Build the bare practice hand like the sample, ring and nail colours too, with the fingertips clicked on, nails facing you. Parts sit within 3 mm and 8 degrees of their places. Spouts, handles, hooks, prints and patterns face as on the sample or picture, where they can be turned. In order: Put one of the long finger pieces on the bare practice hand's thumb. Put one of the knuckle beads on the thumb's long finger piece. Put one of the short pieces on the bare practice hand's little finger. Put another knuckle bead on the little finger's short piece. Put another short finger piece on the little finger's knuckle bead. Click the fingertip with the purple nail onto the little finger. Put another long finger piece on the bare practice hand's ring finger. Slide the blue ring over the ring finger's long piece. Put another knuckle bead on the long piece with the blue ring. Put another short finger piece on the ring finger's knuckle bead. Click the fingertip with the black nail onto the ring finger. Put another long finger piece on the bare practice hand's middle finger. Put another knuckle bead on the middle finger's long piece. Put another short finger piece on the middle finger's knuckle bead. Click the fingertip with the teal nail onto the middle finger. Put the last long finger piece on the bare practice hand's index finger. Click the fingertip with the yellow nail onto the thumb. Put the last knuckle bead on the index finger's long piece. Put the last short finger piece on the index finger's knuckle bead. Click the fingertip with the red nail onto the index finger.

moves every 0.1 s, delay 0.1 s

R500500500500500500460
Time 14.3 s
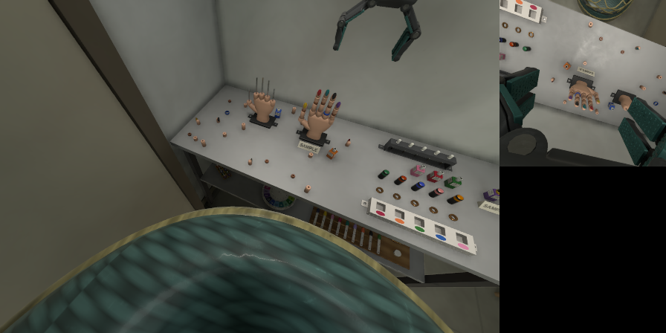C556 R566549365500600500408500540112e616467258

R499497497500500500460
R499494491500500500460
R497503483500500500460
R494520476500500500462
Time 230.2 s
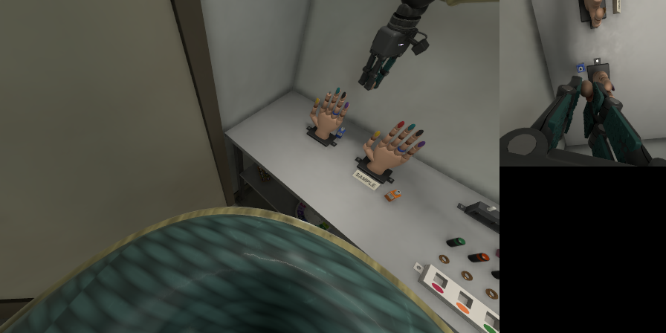C556 R598584395502600502407502464016e638502285

R468498516500482499500
R468500515500482500500
R467503513500484500500
R468507511500487500500e486506518
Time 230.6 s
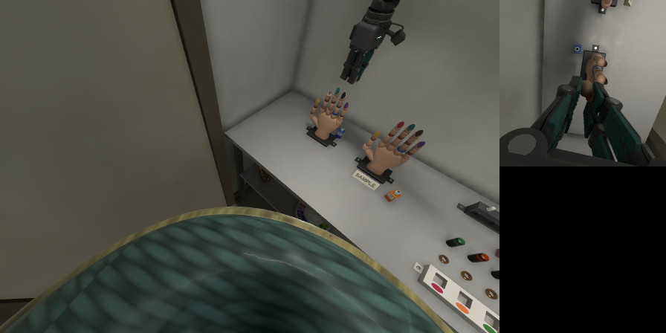C556 R584583402502600502420503440016e631504294

R473512508501493500500e490508515
R481516504501498500500
R491518501
R497516500
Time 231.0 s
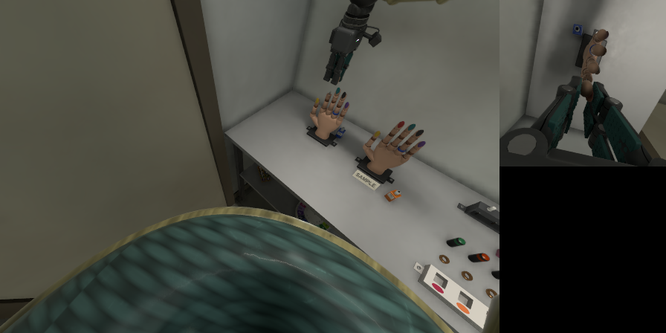C556 R572588406503600503428504431016e626506300

R499510500
hold
R499499500
R500499500
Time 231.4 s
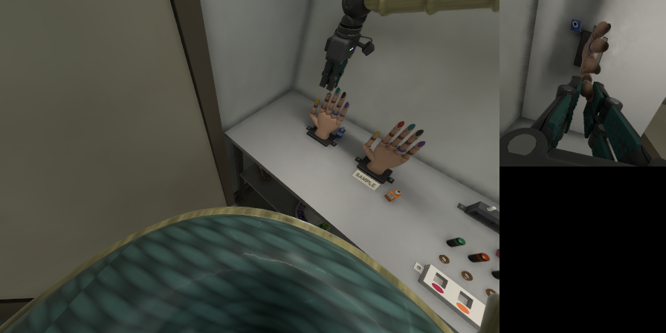C556 R571592406502600503428504431016e625507302

hold
hold
hold
R500499499
hold
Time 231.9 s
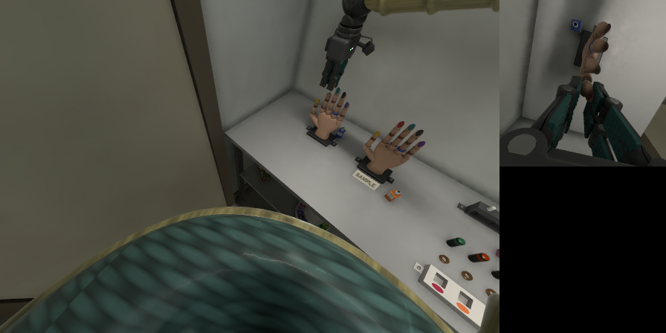C556 R572592406502600503428504431016e626507302

hold
hold
R499500499500493500500
R499500498499485500500e506507501
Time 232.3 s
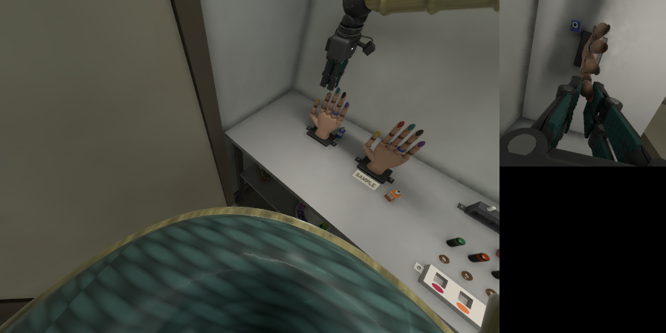C556 R572592406502600503428504431016e626507301

R499500498499482500500
R500501499500483500500
R499501498500483500500
R499500498500484500500
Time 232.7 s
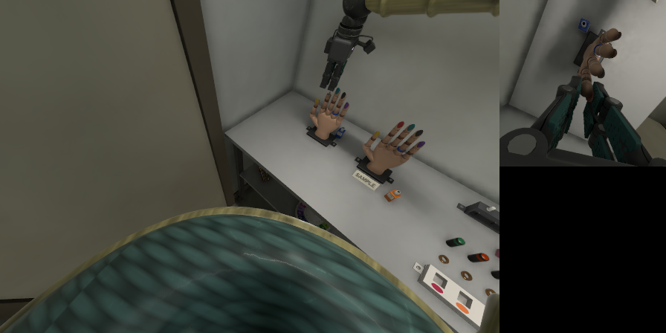C556 R571593405502600503446503416016e628510301

R500500498500490500500
R500500499
hold
hold
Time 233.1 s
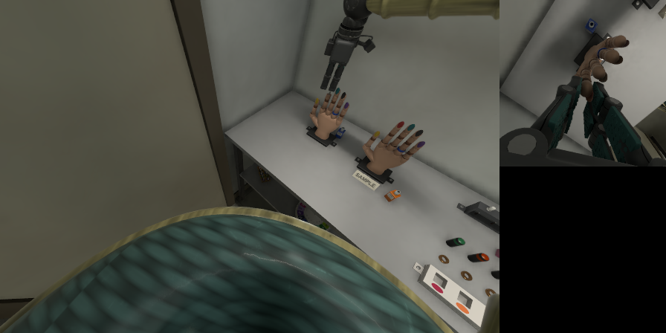C556 R571593405501600503460503408016e629511301

hold
R499502500e502505501
R499504500e502506502
R500505500e501504502
R500504500e501502501
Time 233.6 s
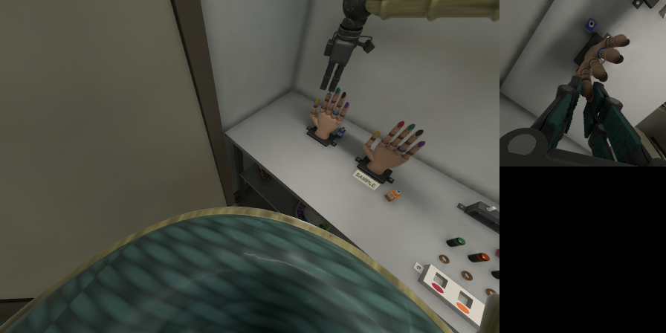C556 R571593405502600503460503408016e630512301

R499505500e500502502
R499505500e500502502
R500504500e500502501
R500501500e500501500
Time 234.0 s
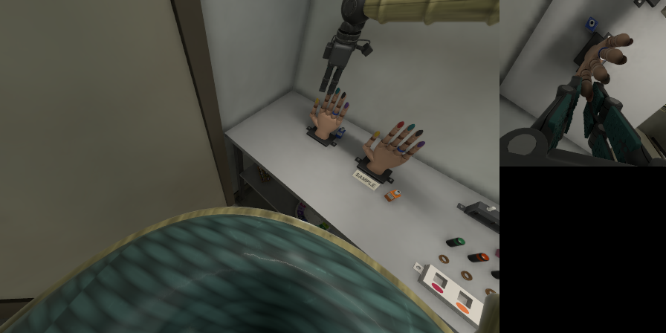C556 R571596405502600503460503408016e630513302

hold
hold
R500503500
R500506500
R500508500
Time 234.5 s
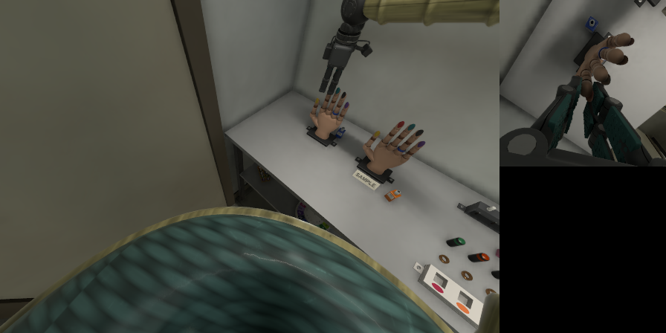C556 R571596405502600503460503408016e630513302

R500509500
R500511500
R500513500499499501500
hold
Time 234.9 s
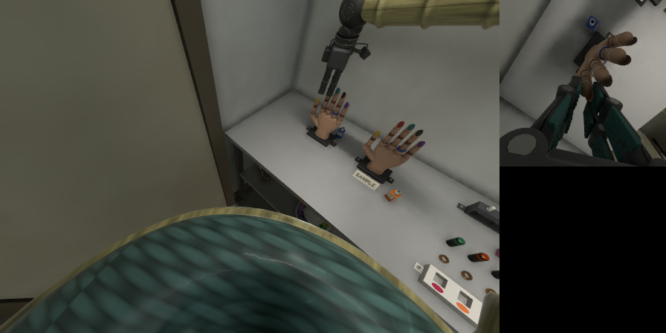C556 R571598405502600503460504408016e630513303

R501509500500500501500
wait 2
R501507500
R501504500
R500501500
R500498500
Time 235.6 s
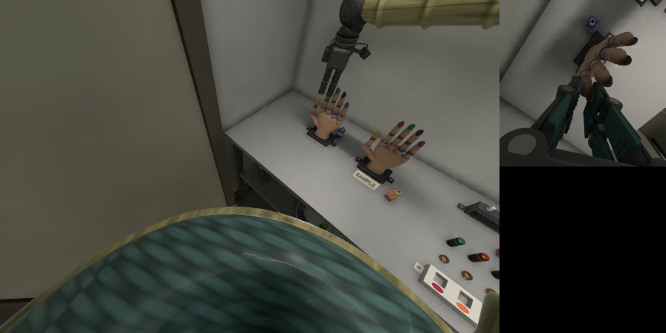C556 R571598405502600503460503408016e630513303

hold
hold
R500499500500500500518
R500498500
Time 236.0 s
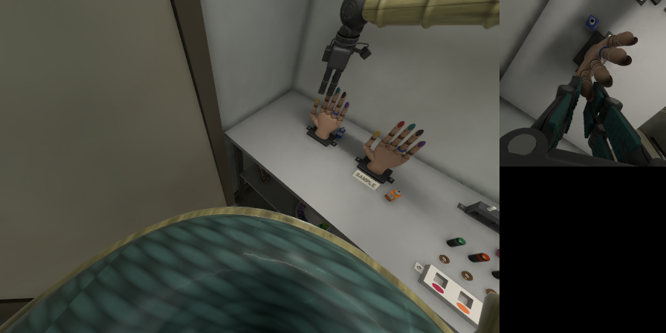C556 R571598405501600503460503408016e630513302

R500493500
R500486500
R500476499e499492496
R500470499e499490494
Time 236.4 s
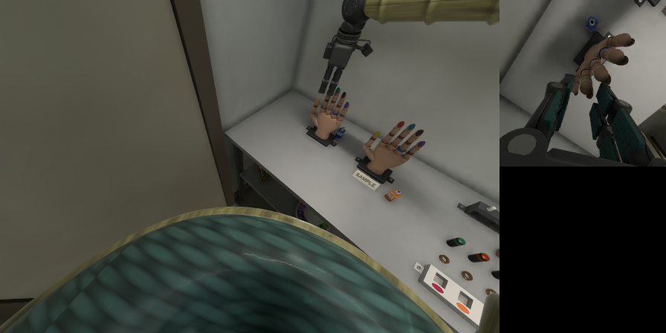C556 R571595405501600503460503408034e630512302

R500467496e499487492
R500467490e501486488
R502470481e505486483
R503473474499500500500e509486478
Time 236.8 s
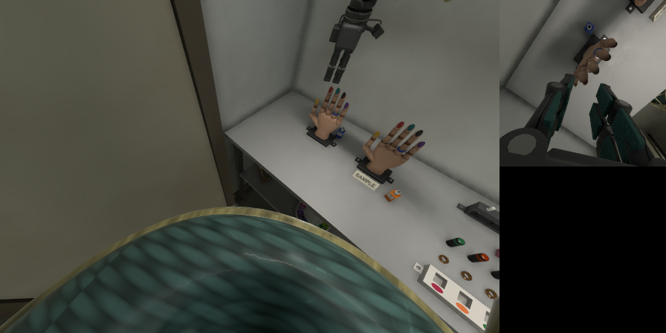C556 R571581403501600503460503408034e630507298

R504477469e512487476
R504478467498500500540e513488474
R504480468498500501540
R503482471498500501540
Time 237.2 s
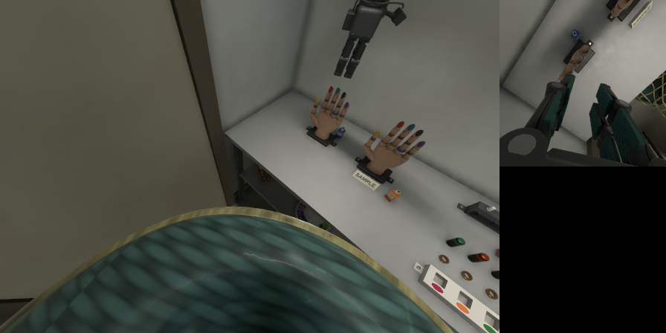C556 R573570390501600502460502408034e635501287

R502486478499500500540
R501491485499500500539
R501496493
hold
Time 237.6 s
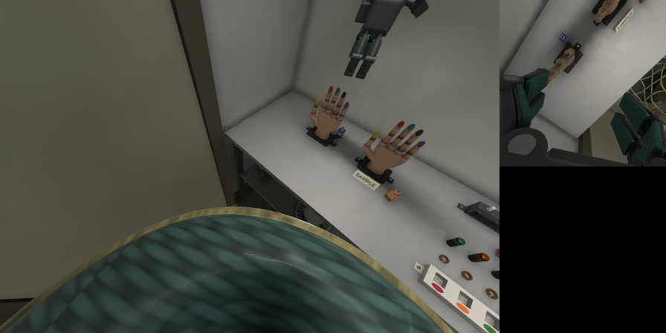C556 R574564380500600501460501408104e638497279

R500500501
hold
hold
hold
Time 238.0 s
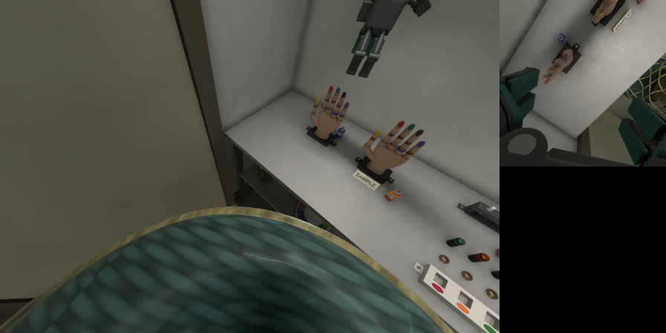C556 R574564380500600500460500408112e638497278

hold
hold
hold
hold
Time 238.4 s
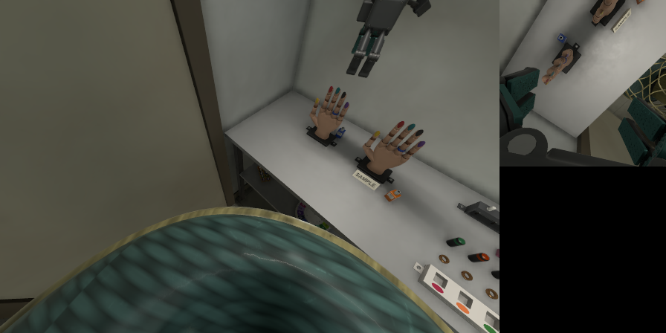C556 R574564380500600500460500408112e638497278

hold
hold
hold
hold
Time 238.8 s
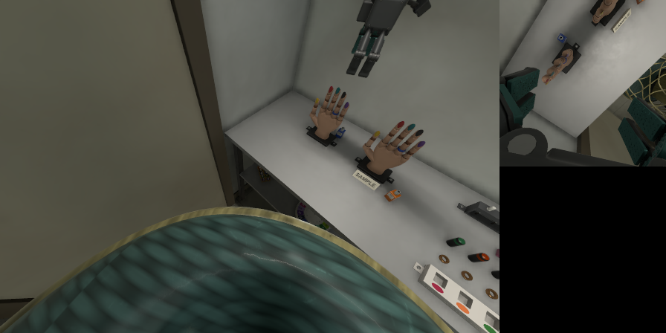C556 R574564380500600500460500408112e638497278

done
